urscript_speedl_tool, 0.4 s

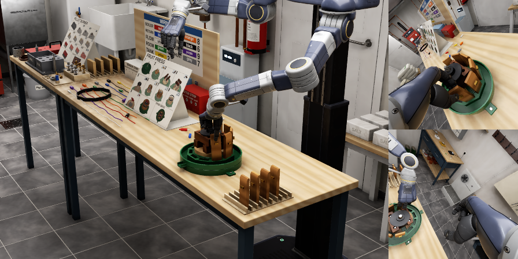R -75 546 2167, 0 100 0, -45 0 -89, 28, tips 15 17 125, 15 77 125, 6 44 74, -10 40 66, -21 39 60. L 72 832 2019, 3 100 6, 25 5 -97, 7, tips 14 -35 124, 23 -57 125, 6 -57 126, -10 -43 56, -22 -42 51. Base. Camera 979, 0 37 93, 100 1 0

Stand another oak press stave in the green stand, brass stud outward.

speedl(in_tool([0.000, 0.000, 0.000, 0.00, 0.00, 0.00]), a=5) # right
rq_move(181) # right
set_thumb([0.000, 0.000, 0.000]) # right
set_index([0.000, 0.000, 0.000]) # right
set_middle([0.000, 0.000, 0.000]) # right
set_ring([0.000, 0.000, 0.000]) # right
set_little([0.000, 0.000, 0.000]) # right
speedl(in_tool([0.014, 0.001, 0.020, 0.01, -0.11, 0.00]), a=5) # left
rq_move(255) # left
set_thumb([0.000, 0.000, 0.000]) # left
set_index([0.000, 0.000, 0.000]) # left
set_middle([0.000, 0.000, 0.000]) # left
set_ring([0.000, 0.000, 0.000]) # left
set_little([0.000, 0.000, 0.000]) # left
set_base([0.000, 0.000, 0.000])
